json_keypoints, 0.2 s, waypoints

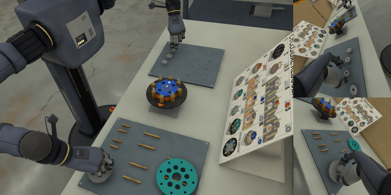R 474 -401 44, 0 0 -100, 77 64 0, 34, tips 15 22 125, 23 71 126, 6 71 126, -10 40 66, -22 39 59. L 391 294 44, 0 0 -100, -58 82 0, 30, tips 15 -25 124, 24 -69 125, 6 -69 125, -10 -40 66, -21 -39 60. Base. Camera 830 -571 707, -41 55 -73, 85 51 -9
{"right": {"points": [474.0, -401.0, 163.6, 453.1, -418.2, 43.6, 494.8, -383.2, 43.6], "thumb": [15.3, 21.8, 124.7], "index": [23.3, 71.3, 125.7], "middle": [6.3, 71.1, 125.6], "ring": [-10.0, 39.8, 66.0], "little": [-21.5, 39.2, 59.3]}, "left": {"points": [391.4, 293.7, 163.5, 377.2, 314.0, 43.6, 405.7, 273.5, 43.5], "thumb": [14.9, -24.6, 124.1], "index": [23.6, -69.3, 125.3], "middle": [6.3, -68.9, 125.0], "ring": [-10.1, -40.0, 66.0], "little": [-21.4, -39.1, 59.8]}, "base": [0.0, 0.0, 0.000]}

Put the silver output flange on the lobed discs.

{"right": {"points": [473.7, -400.9, 163.9, 454.0, -417.3, 43.8, 493.8, -383.9, 43.9], "thumb": [15.4, 24.3, 124.8], "index": [23.4, 68.8, 125.7], "middle": [6.3, 68.6, 125.6], "ring": [-10.1, 40.0, 66.2], "little": [-20.9, 38.9, 59.4]}, "left": {"points": [391.1, 293.9, 164.2, 376.9, 314.5, 44.3, 405.5, 273.7, 44.2], "thumb": [15.0, -24.4, 124.2], "index": [23.6, -69.3, 125.6], "middle": [6.4, -68.7, 124.9], "ring": [-10.1, -39.6, 66.0], "little": [-20.9, -38.9, 59.0]}, "base": [0.1, 0.0, 0.000]}
